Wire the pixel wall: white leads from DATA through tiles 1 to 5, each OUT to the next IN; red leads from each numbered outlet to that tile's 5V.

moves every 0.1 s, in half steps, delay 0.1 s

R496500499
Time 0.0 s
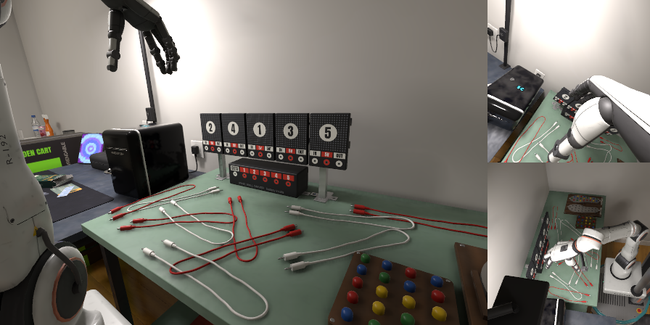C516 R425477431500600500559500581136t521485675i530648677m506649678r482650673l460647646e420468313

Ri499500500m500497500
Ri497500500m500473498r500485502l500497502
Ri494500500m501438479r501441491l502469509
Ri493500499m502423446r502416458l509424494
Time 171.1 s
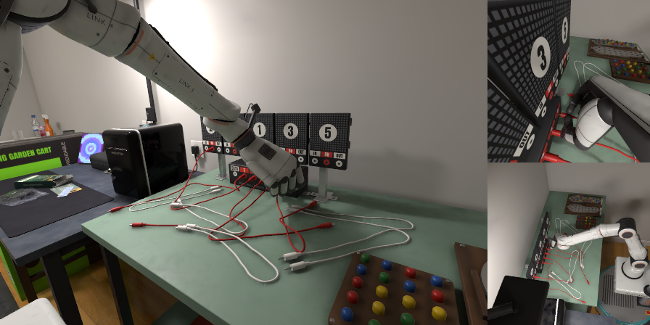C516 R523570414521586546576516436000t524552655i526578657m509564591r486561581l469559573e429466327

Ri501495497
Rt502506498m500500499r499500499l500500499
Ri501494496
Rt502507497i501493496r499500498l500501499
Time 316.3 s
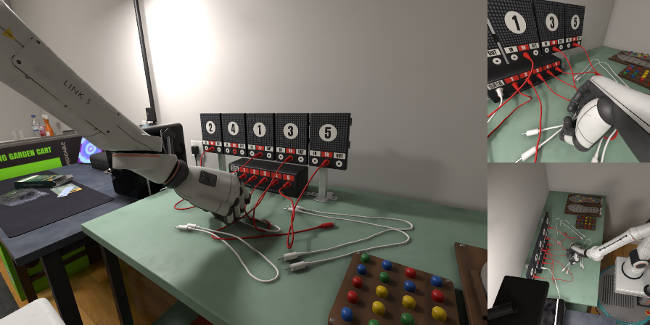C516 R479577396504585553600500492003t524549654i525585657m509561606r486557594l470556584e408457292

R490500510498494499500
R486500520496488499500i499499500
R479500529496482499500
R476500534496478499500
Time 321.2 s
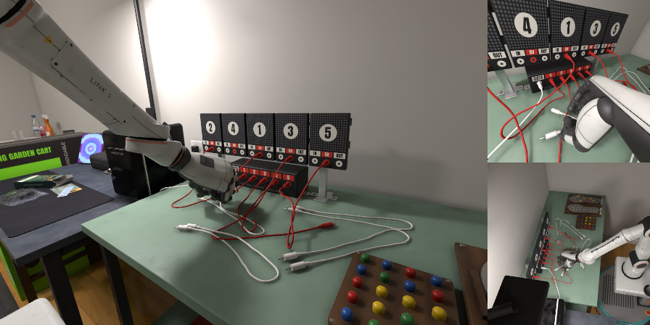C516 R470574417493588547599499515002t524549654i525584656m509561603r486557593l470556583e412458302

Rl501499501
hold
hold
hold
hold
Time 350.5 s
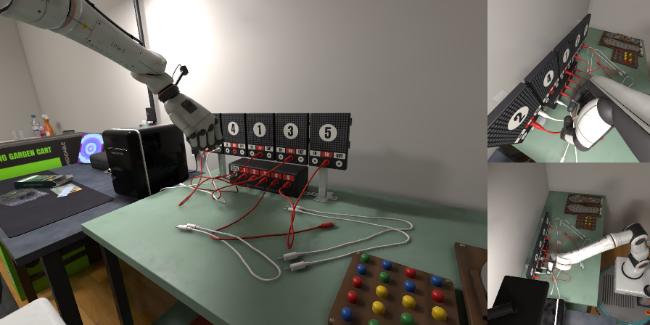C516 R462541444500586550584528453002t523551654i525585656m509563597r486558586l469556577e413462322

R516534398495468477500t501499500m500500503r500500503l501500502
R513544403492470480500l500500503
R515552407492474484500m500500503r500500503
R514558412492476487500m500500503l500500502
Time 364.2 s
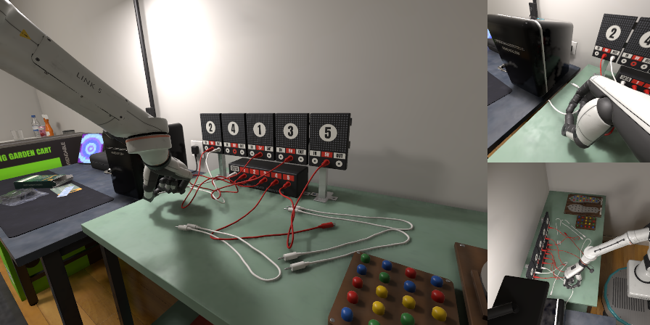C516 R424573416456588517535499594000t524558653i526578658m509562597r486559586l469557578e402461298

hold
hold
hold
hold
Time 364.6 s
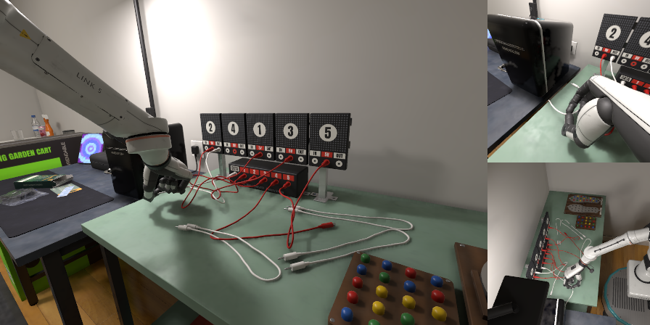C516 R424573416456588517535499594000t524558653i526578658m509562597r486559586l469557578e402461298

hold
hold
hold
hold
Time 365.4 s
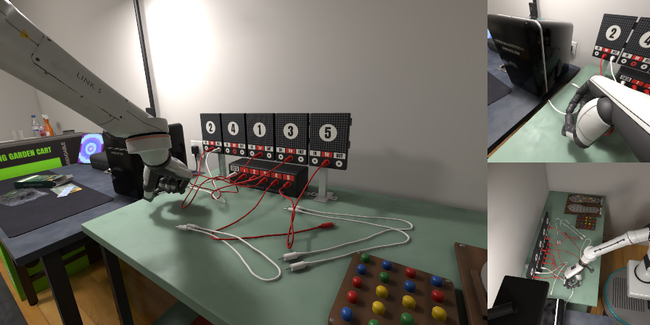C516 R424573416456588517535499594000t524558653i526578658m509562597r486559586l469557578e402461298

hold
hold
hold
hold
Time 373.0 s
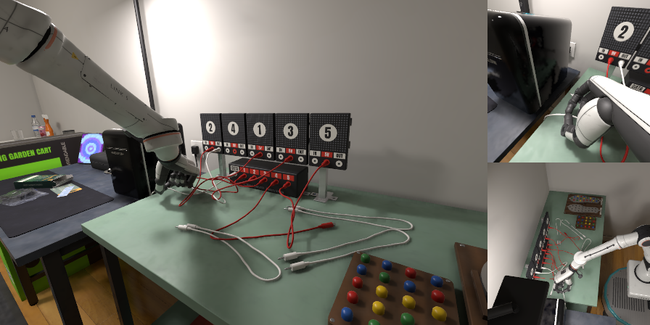C516 R426576434456588518538500593000t525556655i528576659m509562596r486558586l470558577e407467312

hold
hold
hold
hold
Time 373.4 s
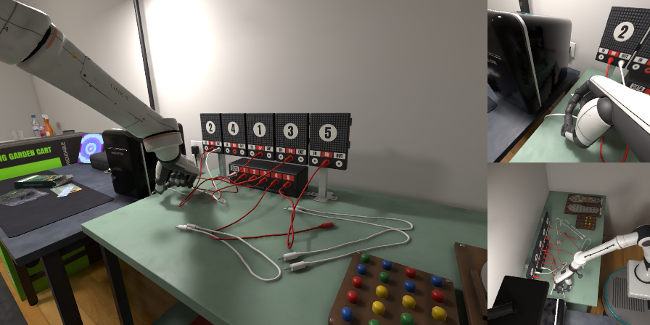C516 R426576434456588518538500593000t525556655i528576659m509562596r486558586l470558577e407467312

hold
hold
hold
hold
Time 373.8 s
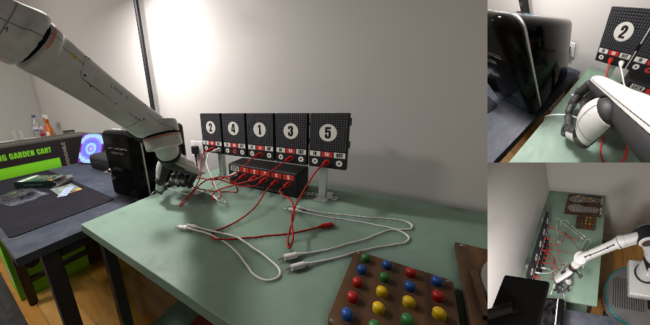C516 R426576434456588518538500593000t525556655i528576659m509562596r486558586l470558577e407467312

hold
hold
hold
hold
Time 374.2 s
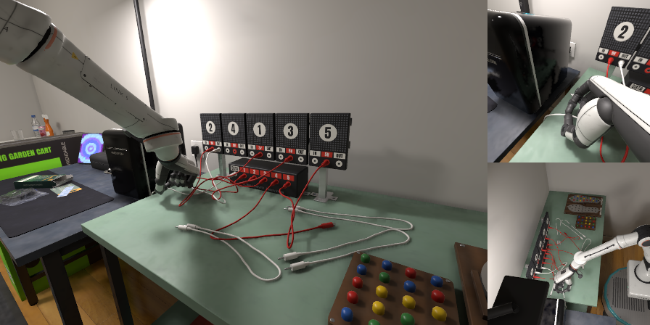C516 R426576434456588518538500593000t525556655i528576659m509562596r486558586l470558577e407467312

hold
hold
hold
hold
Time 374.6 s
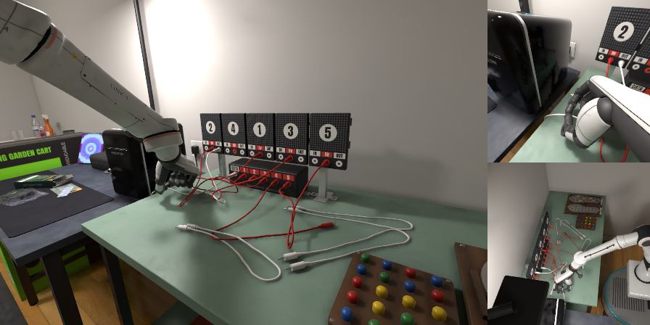C516 R426576434456588518538500593000t525556655i528576659m509562596r486558586l470558577e407467312

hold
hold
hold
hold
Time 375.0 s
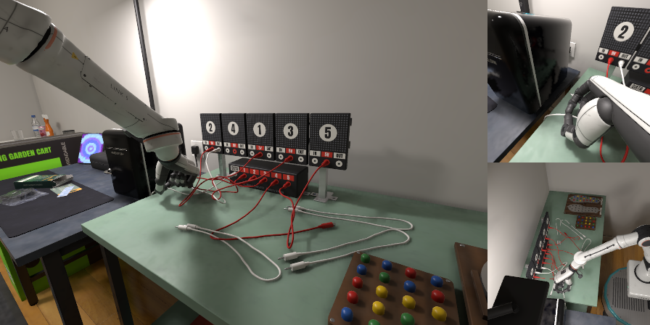C516 R426576434456588518538500593000t525556655i528576659m509562596r486558586l470558577e407467312

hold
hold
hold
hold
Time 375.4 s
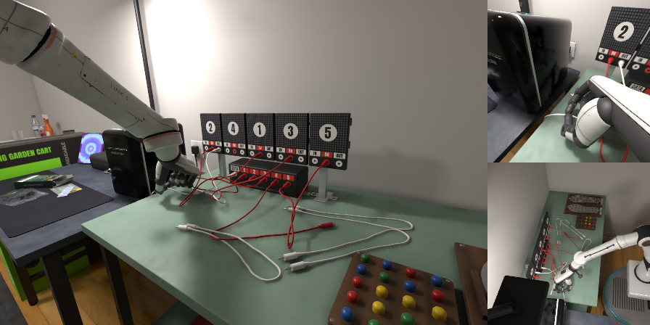C516 R426576434456588518538500593000t525556655i528576659m509562596r486558586l470558577e407467312

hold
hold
Rt500497500i498505498m500500509r500499508l501498507
Rt499491500i496511497
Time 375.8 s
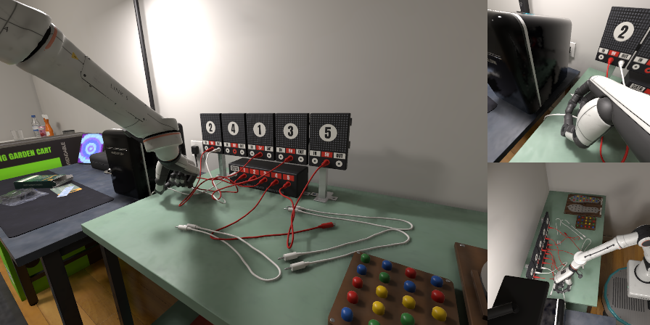C516 R426576434456588518538500593000t525556655i528576659m509562596r486558586l470558577e407467312

Rt499490500i496511497
Rt500495500i499505500l500500502
Ri500500501
Rt500502500
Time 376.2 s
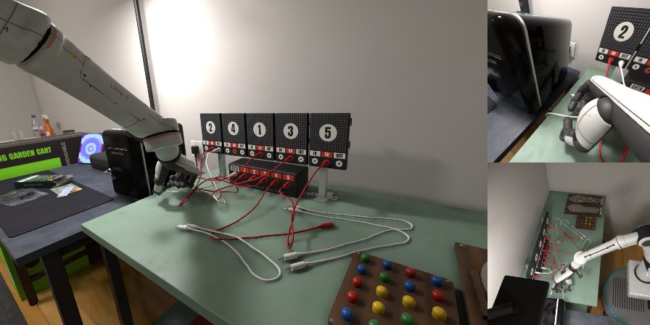C516 R426576434456588518538500593006t524547655i525586656m509562605r486557593l470555585e407467312

Rt500501500
Ri500499500
hold
hold
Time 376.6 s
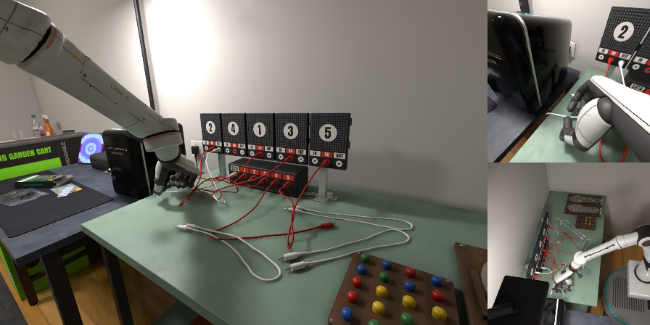C516 R426576434456588518538500593004t524548655i525586657m509562605r486558594l470556585e407467312

hold
Ri503492502
hold
Ri503491501
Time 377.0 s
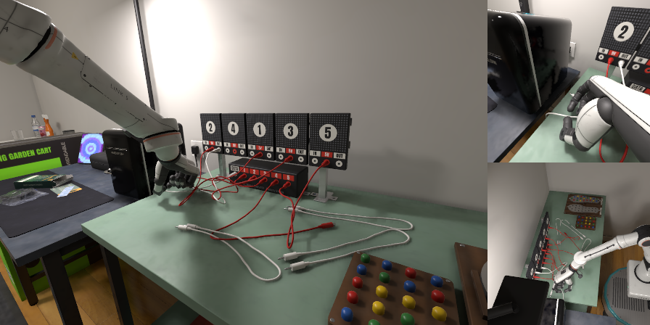C516 R426576434456588518538500593004t524548655i525585657m509562605r486558594l470556585e407467312

Ri501491501
Ri501493501
Ri500497502
Ri500501504
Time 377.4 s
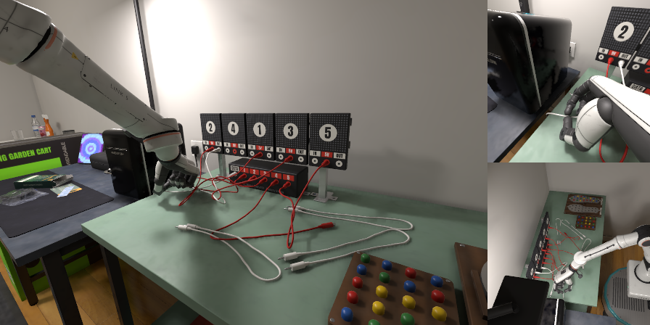C516 R426576434456588518538500593000t524549655i529572660m509562605r486558594l470556585e407467312

Ri500503504
Ri500503504
Ri500504504
Ri500504504
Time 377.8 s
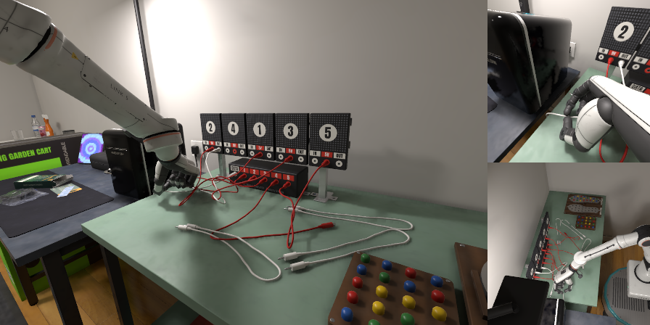C516 R426576434456588518538500593000t524549655i529574664m509562605r486558594l470556585e407467312

Ri500504504
Ri500504504
Ri500504504
Ri500504504
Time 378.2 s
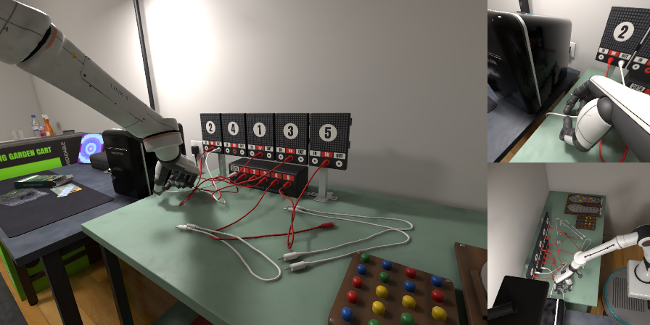C516 R426576434456588518538500593001t524548655i529579670m509562605r486558594l470556585e407467312

Ri500505503
Ri501506503
Ri501506503
hold
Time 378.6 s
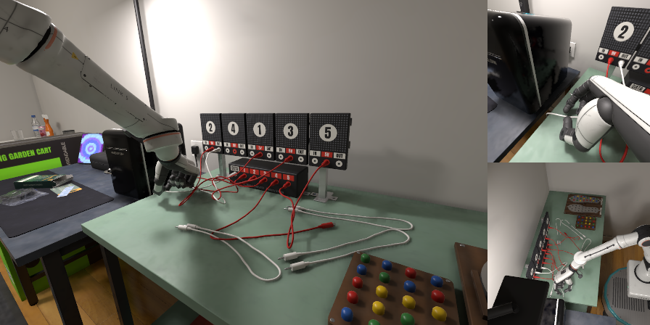C516 R426576434456588518538500593004t524548655i529586675m509562605r486558594l470556585e407467312

Ri500504502
hold
hold
hold
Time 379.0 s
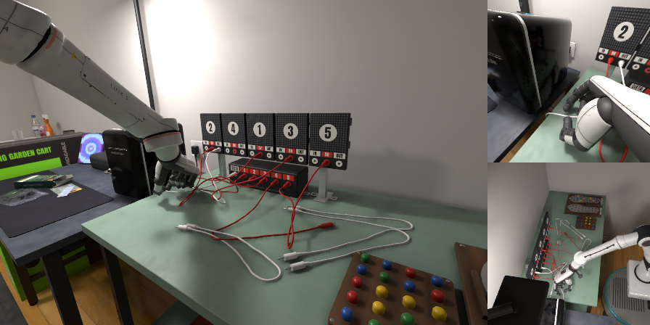C516 R426576434456588518538500593007t524548655i530591678m509562605r486558594l470556585e407467312

hold
hold
hold
hold
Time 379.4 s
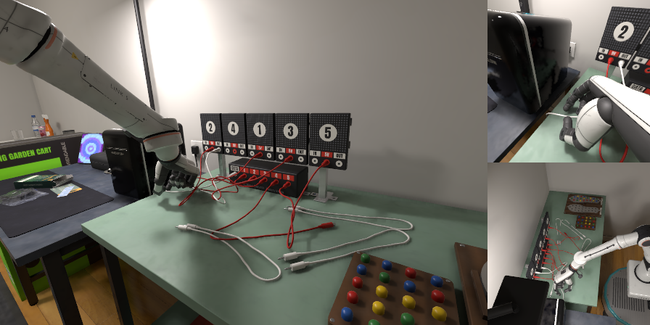C516 R426576434456588518538500593007t524548655i530592678m509562605r486558594l470556585e407467312

hold
hold
hold
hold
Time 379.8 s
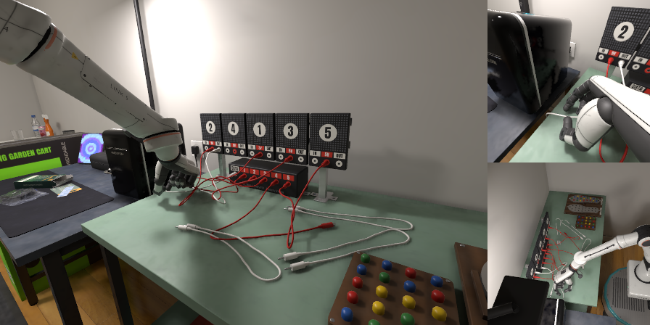C516 R426576434456588518538500593007t524548655i530592678m509562605r486558594l470556585e407467312

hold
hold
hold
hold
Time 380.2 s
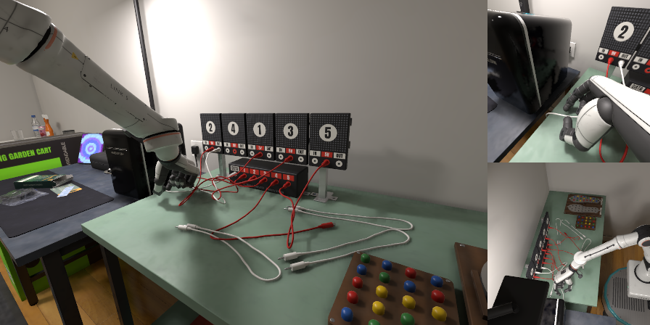C516 R426576434456588518538500593007t524548655i530592678m509562605r486558594l470556585e407467312

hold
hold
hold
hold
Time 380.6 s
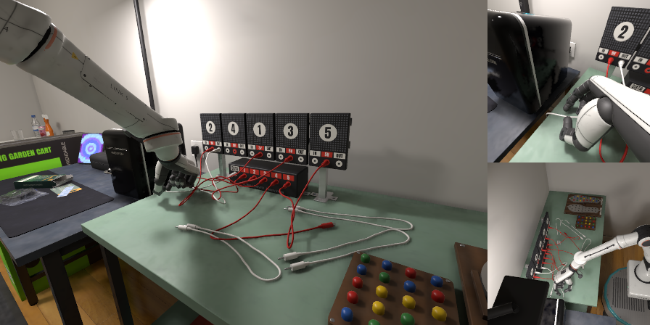C516 R426576434456588518538500593007t524548655i530592678m509562605r486558594l470556585e407467312

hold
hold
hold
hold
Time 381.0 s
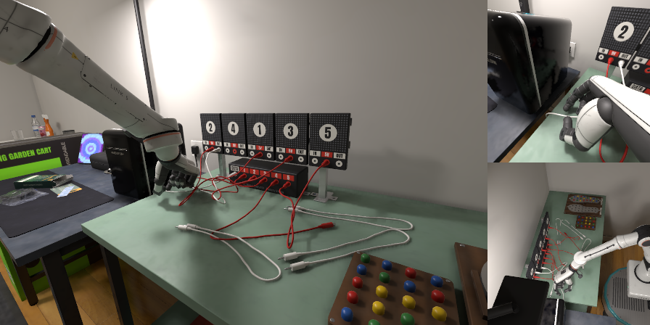C516 R426576434456588518538500593007t524548655i530592678m509562605r486558594l470556585e407467312

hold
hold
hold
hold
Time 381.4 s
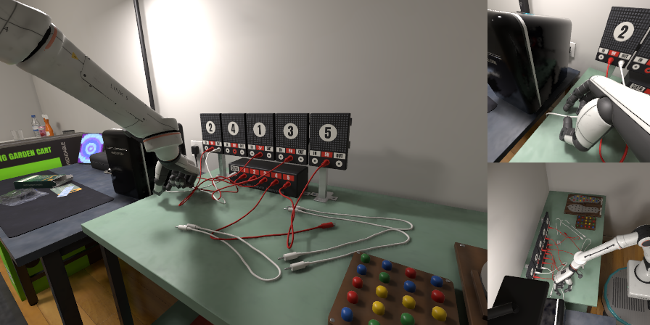C516 R426576434456588518538500593007t524548655i530592678m509562605r486558594l470556585e407467312

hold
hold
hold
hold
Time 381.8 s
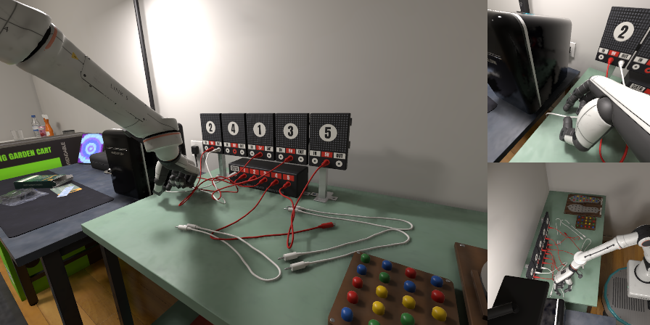C516 R426576434456588518538500593007t524548655i530592678m509562605r486558594l470556585e407467312

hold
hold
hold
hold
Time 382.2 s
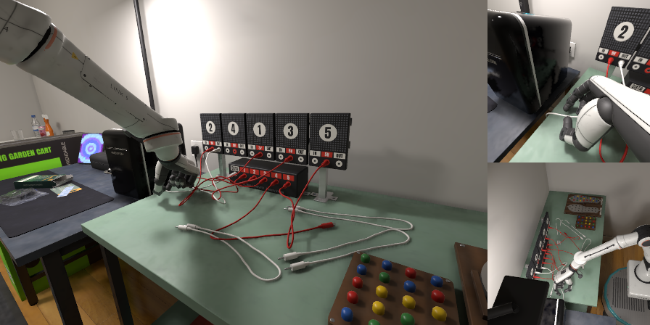C516 R426576434456588518538500593007t524548655i530592678m509562605r486558594l470556585e407467312

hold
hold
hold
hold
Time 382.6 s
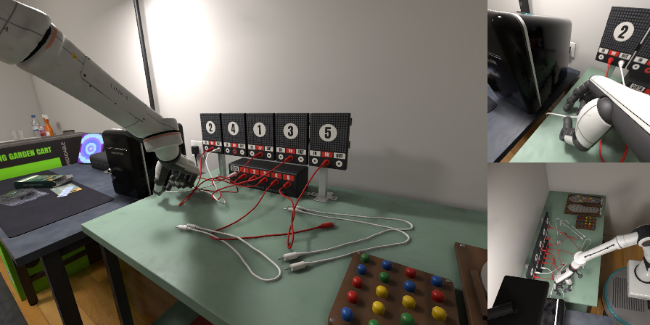C516 R426576434456588518538500593007t524548655i530592678m509562605r486558594l470556585e407467312

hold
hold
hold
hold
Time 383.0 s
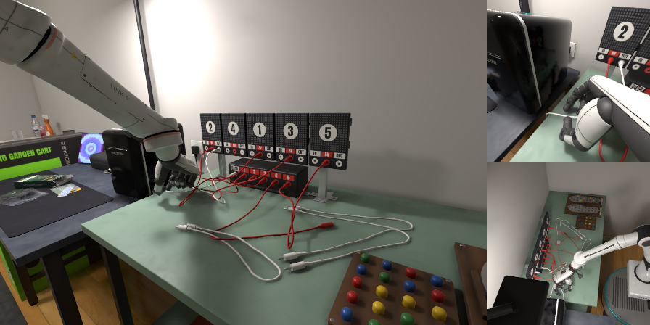C516 R426576434456588518538500593007t524548655i530592678m509562605r486558594l470556585e407467312

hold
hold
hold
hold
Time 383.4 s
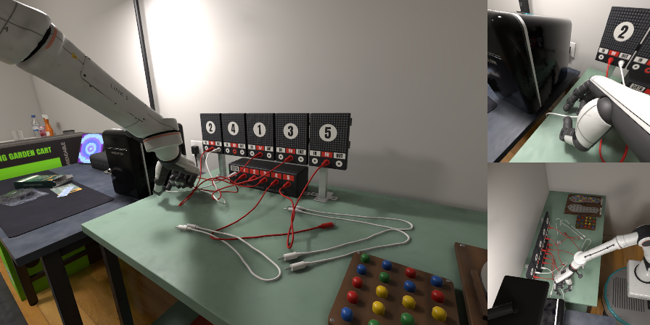C516 R426576434456588518538500593007t524548655i530592678m509562605r486558594l470556585e407467312

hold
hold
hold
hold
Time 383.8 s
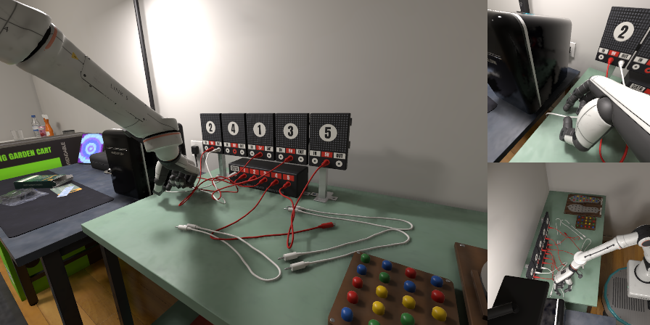C516 R426576434456588518538500593007t524548655i530592678m509562605r486558594l470556585e407467312

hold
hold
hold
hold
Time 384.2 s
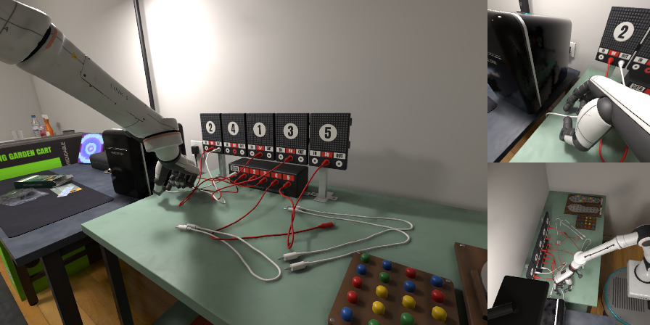C516 R426576434456588518538500593007t524548655i530592678m509562605r486558594l470556585e407467312

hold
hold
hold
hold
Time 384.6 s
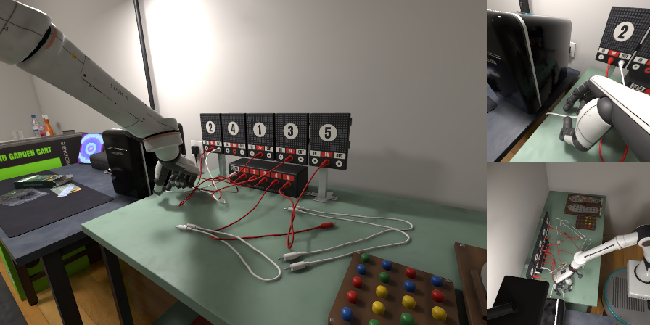C516 R426576434456588518538500593007t524548655i530592678m509562605r486558594l470556585e407467312

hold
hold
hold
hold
